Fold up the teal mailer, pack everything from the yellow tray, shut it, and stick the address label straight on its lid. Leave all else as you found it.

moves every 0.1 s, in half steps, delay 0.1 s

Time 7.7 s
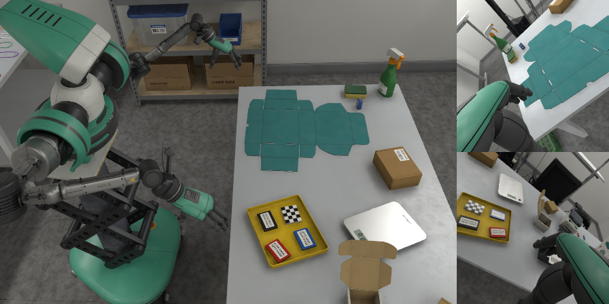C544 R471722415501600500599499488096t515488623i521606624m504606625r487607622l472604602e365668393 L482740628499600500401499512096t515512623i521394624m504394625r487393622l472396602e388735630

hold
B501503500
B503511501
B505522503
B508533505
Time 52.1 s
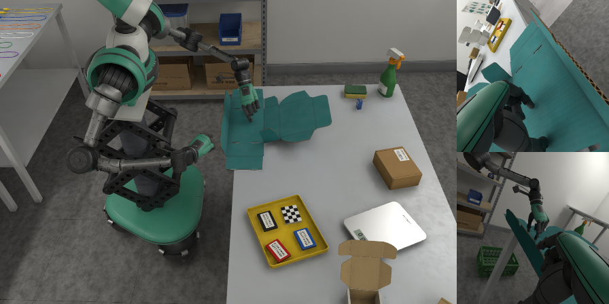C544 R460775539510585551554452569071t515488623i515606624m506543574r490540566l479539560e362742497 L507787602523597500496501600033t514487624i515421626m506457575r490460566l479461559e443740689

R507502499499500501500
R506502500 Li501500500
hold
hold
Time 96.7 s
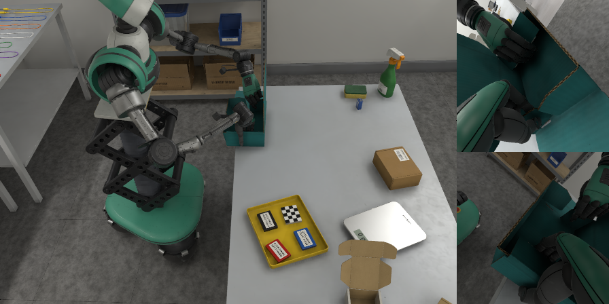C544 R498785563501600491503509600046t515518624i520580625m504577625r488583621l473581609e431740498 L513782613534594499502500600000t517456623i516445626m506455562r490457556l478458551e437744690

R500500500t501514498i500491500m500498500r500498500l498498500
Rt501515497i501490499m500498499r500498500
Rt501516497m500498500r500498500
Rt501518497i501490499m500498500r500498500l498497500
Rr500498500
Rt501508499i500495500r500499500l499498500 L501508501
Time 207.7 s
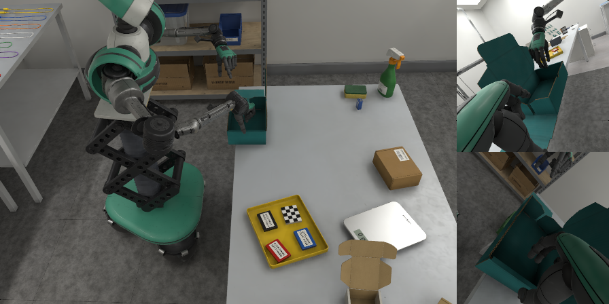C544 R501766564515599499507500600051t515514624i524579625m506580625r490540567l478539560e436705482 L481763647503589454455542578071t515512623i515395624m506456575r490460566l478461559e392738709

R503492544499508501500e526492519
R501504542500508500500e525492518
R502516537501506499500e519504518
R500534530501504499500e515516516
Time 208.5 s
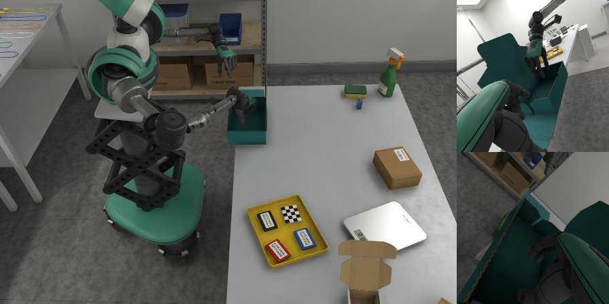C544 R502772577513599499514499599052t515513624i524580625m506580625r490540566l478539560e444707489 L481764647503589454455542578071t515512623i515395624m506456575r490460566l478461559e392738709

R497564503
R499558499
R500546500
R500536500
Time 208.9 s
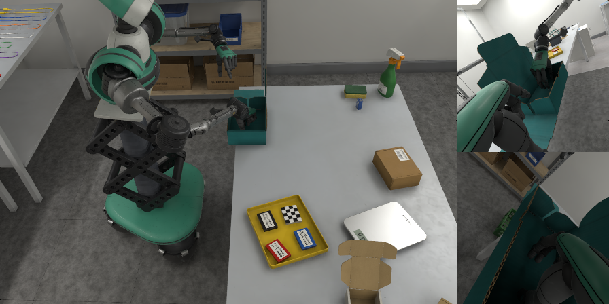C544 R502785578513599499515499599052t515513624i524580625m506580625r490540566l478539560e444713492 L481764647503589454455542578071t515512623i515395624m506456575r490460566l478461559e392738709

R499532496
Rt501503500i500504501
hold
Ri500505501
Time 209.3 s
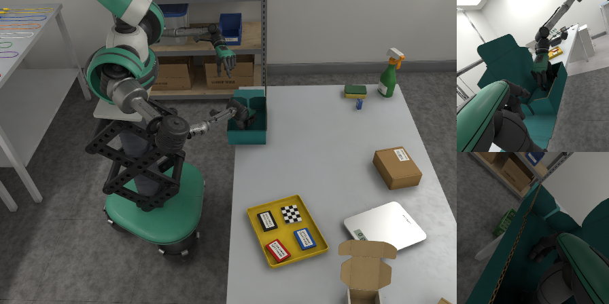C544 R502786579515599500515498599053t514511624i523577625m506580625r490540566l478539560e445714492 L480763647503589454455543578071t515512623i515395624m506456575r490460566l478461559e391738709

Rt502504501i500506501
R500532494t502505501
Ri500507501
hold
Rt502505500i500508501
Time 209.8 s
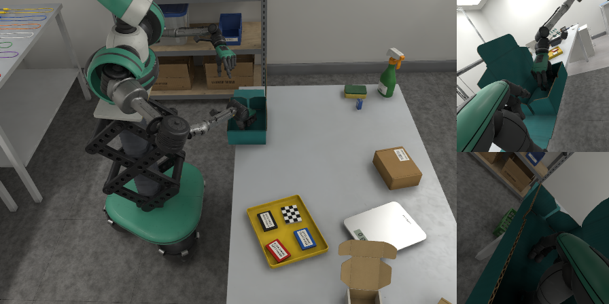C544 R502786579514599500515498599052t514512624i523578625m506580625r490540566l478539560e445714492 L480763647503589454455543578071t515512623i515395624m506456575r490460566l478461559e392738709

hold
Rt503506500
Ri501509501
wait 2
Ri500509501
Rt503506500i500510501
L504506504499500499500
L495538527490498490500
Ri500510501 L484574553482496481500
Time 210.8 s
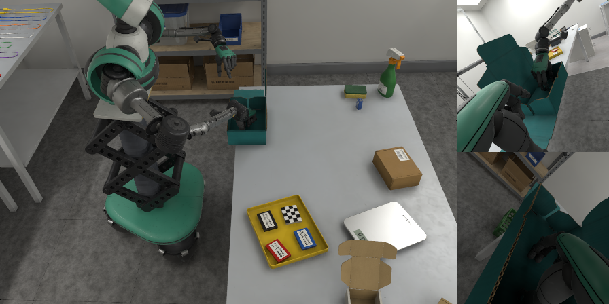C544 R502786578514599500514498599052t515513624i524579625m506580625r490540566l478539560e445714492 L480763647504588453455543578071t515512623i515395624m506456575r490460566l478461559e391739709

Ri500510501 L478600564478492474500
Ri500511501 L480606557477488470500
Rt503506500 L483610529476480468500
L490612498474470467500
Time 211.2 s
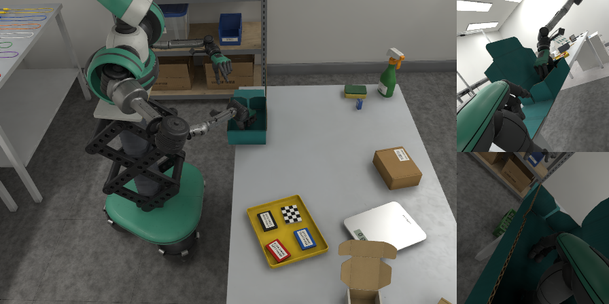C544 R502786578514599501514497599051t515513624i524579625m506580625r490540566l478539560e444714492 L476780658521579442460561569071t515512623i515395624m506456575r490460566l478461559e379748697

L498610469476464468500
Ri500512500 L506600448478462471500e491542394
L519574441485472478500e504526431
Ri500512500 L527548447492482488500e514514468
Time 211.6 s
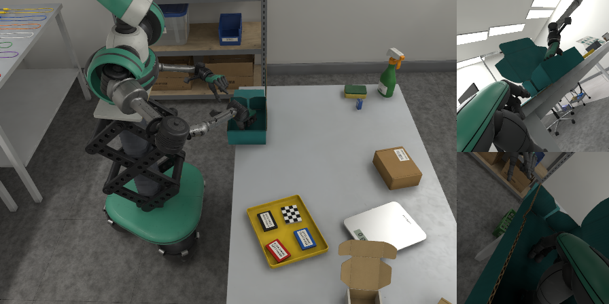C544 R502786578514599501514497599051t515513624i524579626m506580625r490540566l478539560e444714492 L476801653551560438463580547071t515512623i515395624m506456575r490460566l478461559e374759674

L535522459496492496500e520508495
Rt503506501i500512501 L538506470e521506505
L536488480e517504506
L532476487e507502504
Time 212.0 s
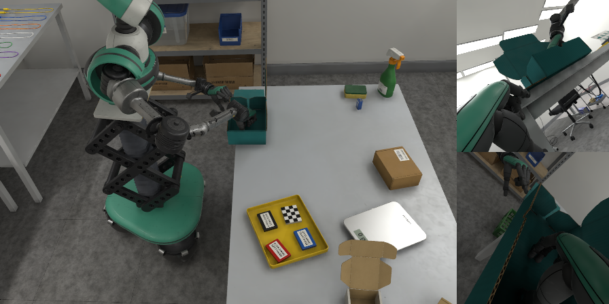C544 R502786578514599501514497599051t515514624i524580625m506580625r490540566l478539560e444714492 L482807644560554440464584540071t515512623i515395624m506456575r490460566l478461559e378761670

Ri500513500 L524462488
L519456488
L515452484i500498499e486496494
Rt503505499i500514499 L512454478i500497499e488498493
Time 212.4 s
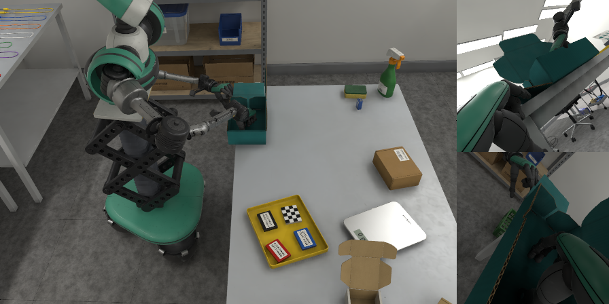C544 R502786578514599500514498599051t515514625i524579626m506580625r490540566l478539560e444714492 L486800641559554441464584541070t515512623i515397624m506456575r490460566l478461559e378761671

L512456472500502500500i500495498e490498498
Ri500508499 L510458469499506501500i500493498e498496510
Rt503505500i500502500m500499500 L508454476496516504500i501494498
Rt502510499i500494500m500496499r500500498l500500498 L505452485494526508500i501492497
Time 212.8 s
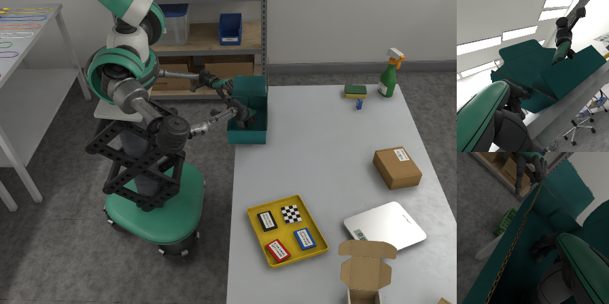C544 R503786579515599500514498599056t514514624i523591625m506580625r490540566l478539560e445714492 L488791636558554440464584541069t515512623i515399625m506456575r490460566l478461559e376760671

Rt502516498i500489500m500492498r500500497l501500497 L506448495493540512500
Rt503519497i500487500m500492498r500500497 L510444499490550515500i501495498
Rt503517498m500495499r500500497l501501497 L517442498488558517500i501495498
Rt503510500i500489501m500500501r500500497 L521444494489560518500
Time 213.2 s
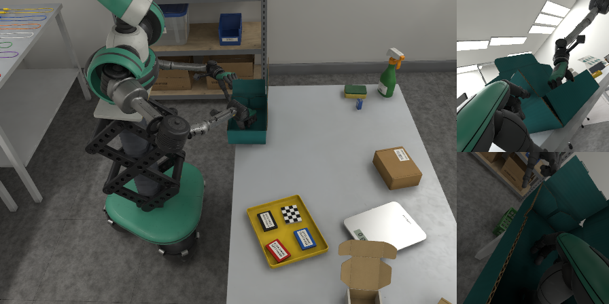C544 R503786579515599500515498599048t513518623i523591625m506573623r490540564l479539557e445714492 L488780633537554424469584545071t515512623i515395624m506456575r490460566l478461559e386759683

Rt502499501m500504501r500500497l501500498 L517462495494542514500
Rt502495501m500505501r500500497l500500498 L509486497498518507500
Rt502493502i500493501m500504501l500500498 L501500499
Rt502493502m500503501r500501498
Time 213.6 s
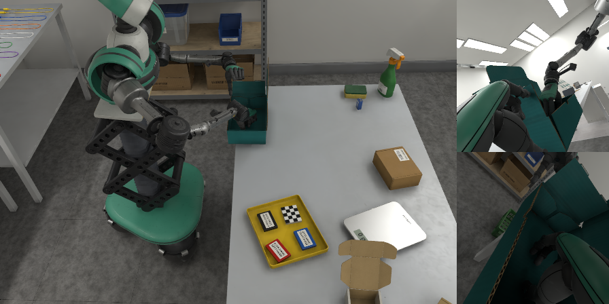C544 R503786579515599501515497599041t514525623i523588625m506575624r490540560l479540555e444714492 L490771632508552415475584549072t515512623i515393623m506456575r490460566l478461559e402757689

Rt502492501i501495500r500502500l500501500 L503502500500500500500
Rt502491501m500502500r500501501l500500501 Li500497499
Ri501496500r499500502l500500502 L503502497
Rr500500503l500499502 Li500499499
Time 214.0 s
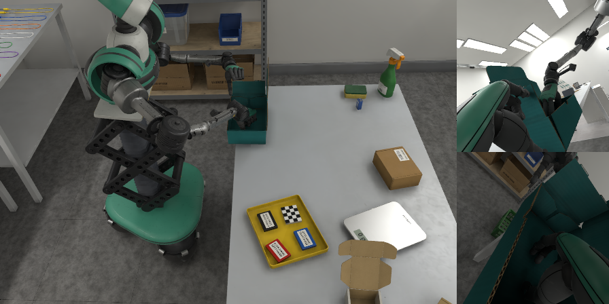C544 R503786580515599501515496599043t514524622i523587625m506578625r490541559l479540554e445714492 L489771632508552415475584548072t515512623i516393623m506456575r490460566l478461559e402757689

Rt501491502m500501500l500500502
Rr500500502l501500502 Li500501500
Li500501501
Rr500499502 Li500502501
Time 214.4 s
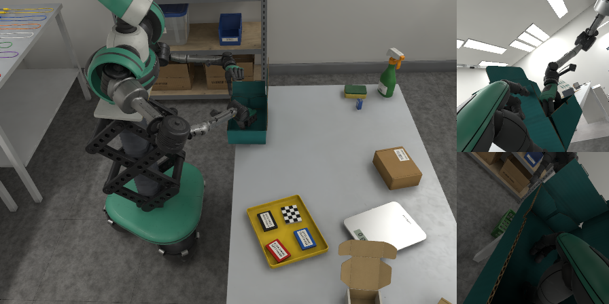C544 R503786580515599501515496599044t514524622i523587625m506579625r490541562l478540556e444714492 L489771632508551415475584548073t515512623i515391622m506456575r490460566l478461559e402757689

Rl500499501
Rt502490502 Li500503501
hold
Rl500500501
Li501502500
hold
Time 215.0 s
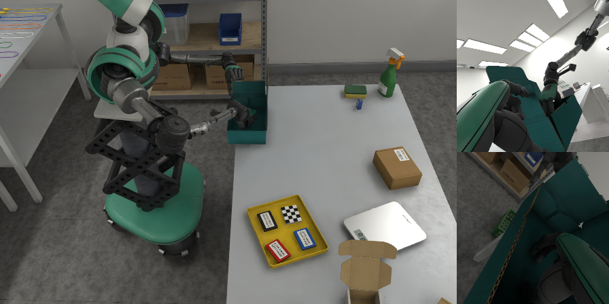C544 R503786580515599501515496599044t514524622i523587625m506579625r490540564l479539558e445714492 L489771632508551415475584548072t515512623i515394623m506456575r490460566l478461559e402757689

hold
Li500501501
Li500503501
Li500505502
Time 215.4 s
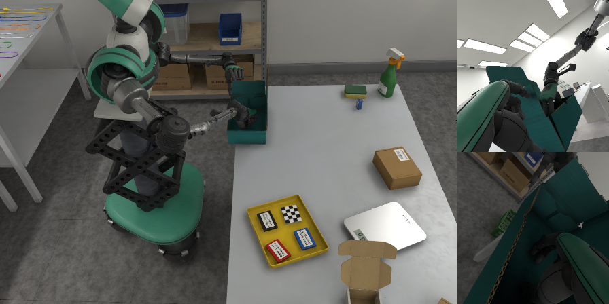C544 R503786580515599501515496599044t514524622i523587625m506579625r490540564l479539559e445714492 L489771632508551415475584548071t515512623i516396623m506456575r490460566l478461559e402757689

Li500506501
Li500505501
Li500504501
Li500503501
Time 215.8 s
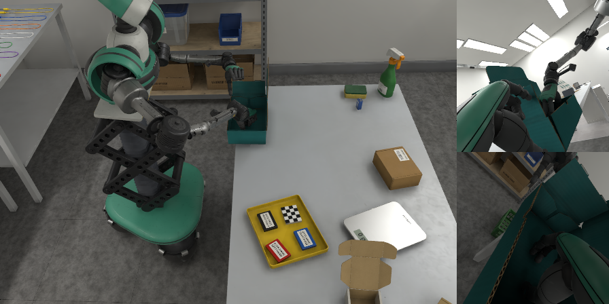C544 R503786580515599501515496599044t514524622i523587625m506579625r490540564l479539559e445714492 L489771632508551415475584548068t515512623i516402625m506456575r490460566l478461559e402757689

Li500503501
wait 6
Li500499500
hold
hold
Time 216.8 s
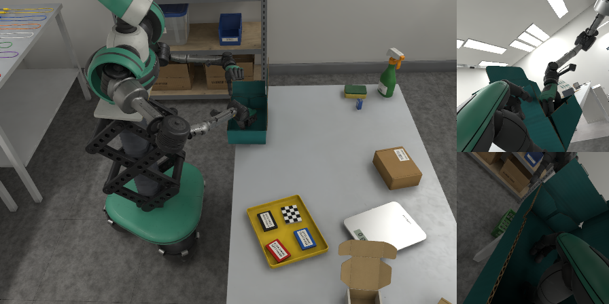C544 R503786580515599501515496599044t514524622i523587625m506579625r490540564l479539559e445714492 L489771632508552415475584548067t515512623i515405626m506456575r490460566l478461559e402757689

hold
Li500490497
Li500489497
Li502491498m499499513
Li504496499m498488534
Li504499500m499458547
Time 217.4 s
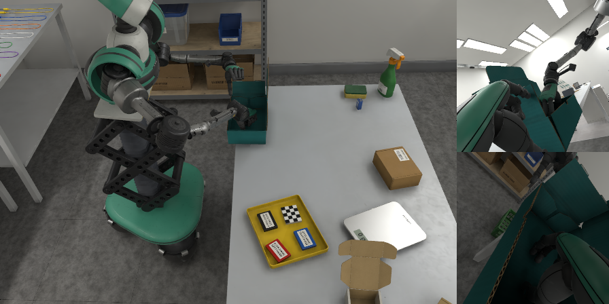C544 R503786580515599501515496599044t514524622i523587625m506579625r490540564l479539559e445714492 L489771632508552415475584548071t515512623i516395624m506457577r490460566l478461559e402757689

Li506500500m501446536
Lm502451516
Li505497499m502473502
Li503495499m500488500
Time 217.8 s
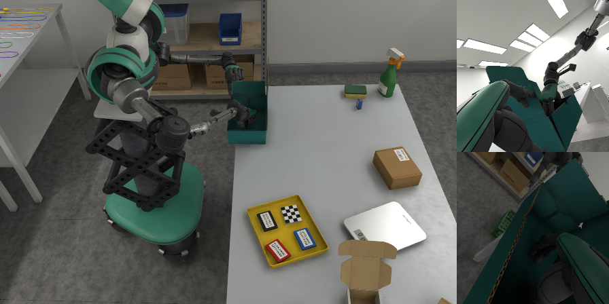C544 R503786580515599501515496599044t514524622i523587625m506579625r490540564l479539559e445714492 L489771632508551415475584548095t515512623i521398625m506406625r490460566l478461559e402757689

Li503495498
Li502495498m500498500
Li501496499
hold
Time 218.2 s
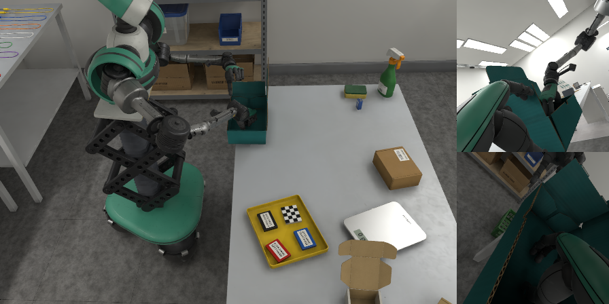C544 R503786580515599501515496599044t514524622i523587625m506579625r490540564l479539559e445714492 L489771632508552415475584548096t515512623i525394624m506394625r490460566l478461559e402757689

Li500499500
hold
Li500501500
Li499501500
